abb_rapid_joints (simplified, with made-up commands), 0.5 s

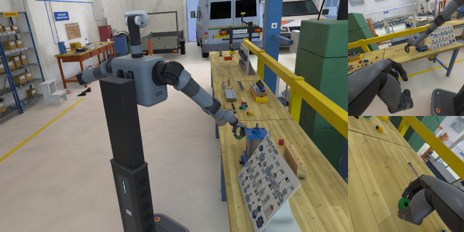R joints 34 31 -62 50 11 -39 84, 650 -300 65, 0 0 -100, 90 -43 0, 30, tips 17 23 123, 25 68 124, 6 71 124, -14 43 56. L joints -33 68 33 119 118 -84 -33, 332 381 393, -33 -28 -90, -64 77 0, 10, tips 18 -28 108, 26 -65 109, 6 -44 74, -13 -40 67. Torso joints 913. Base. Camera -863 -1082 933, 68 63 -38, 66 -75 -7
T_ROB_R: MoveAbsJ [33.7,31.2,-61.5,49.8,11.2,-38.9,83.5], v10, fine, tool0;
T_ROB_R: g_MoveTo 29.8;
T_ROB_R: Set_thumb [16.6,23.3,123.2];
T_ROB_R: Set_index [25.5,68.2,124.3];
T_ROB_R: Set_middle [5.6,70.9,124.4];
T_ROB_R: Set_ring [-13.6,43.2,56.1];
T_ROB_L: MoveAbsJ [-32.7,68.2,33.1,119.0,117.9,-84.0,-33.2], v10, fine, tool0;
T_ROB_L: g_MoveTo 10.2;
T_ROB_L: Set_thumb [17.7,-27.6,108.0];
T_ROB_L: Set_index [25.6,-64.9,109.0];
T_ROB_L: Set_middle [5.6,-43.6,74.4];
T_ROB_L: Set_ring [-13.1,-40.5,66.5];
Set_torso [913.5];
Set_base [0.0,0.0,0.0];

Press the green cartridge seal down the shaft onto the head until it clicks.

T_ROB_R: MoveAbsJ [30.5,38.0,-57.8,63.5,11.5,-47.8,84.5], v150, fine, tool0;
T_ROB_R: g_MoveTo 15.3;
T_ROB_R: Set_thumb [21.6,60.6,108.2];
T_ROB_R: Set_index [24.0,49.8,118.3];
T_ROB_R: Set_middle [5.6,50.9,116.4];
T_ROB_R: Set_ring [-13.4,42.8,56.3];
T_ROB_L: MoveAbsJ [-32.8,68.1,33.2,119.1,117.8,-84.0,-33.2], v10, fine, tool0;
T_ROB_L: Set_thumb [18.0,-27.5,108.0];
T_ROB_L: Set_index [26.1,-65.0,109.0];
T_ROB_L: Set_middle [5.6,-43.7,74.4];
T_ROB_L: Set_ring [-13.2,-40.4,66.1];
